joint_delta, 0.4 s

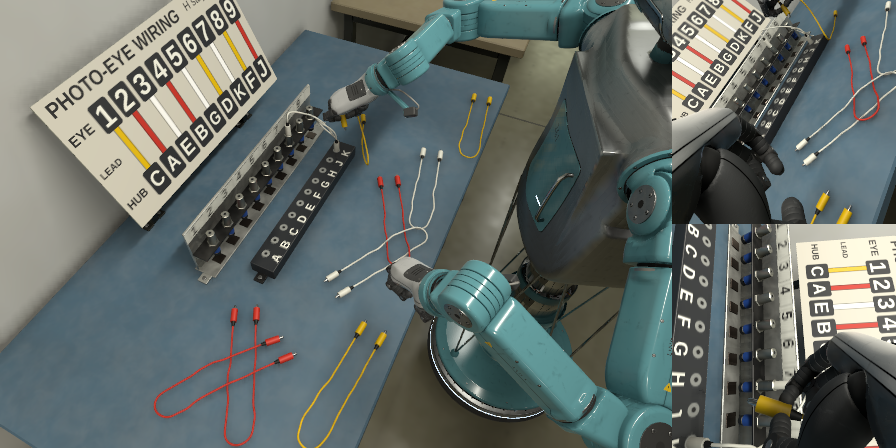R joints 77 29 -75 103 31 -86 33, 571 -134 182, 22 -41 -88, 90 43 3, 2, tips 16 34 106, 18 57 108, 6 45 63. L joints 13 60 9 124 82 -84 -14, 392 322 194, 0 0 -100, -70 71 0, 14, tips 17 -26 107, 17 -68 107, 6 -43 75. Torso joints 350. Base. Camera 455 705 909, 9 -59 -80, -99 -15 0

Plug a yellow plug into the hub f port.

R522476398494390629381498t500510495i502489493m500501499 L501501501500502499501499t500500500i500500500m500500500 T499 B500500500
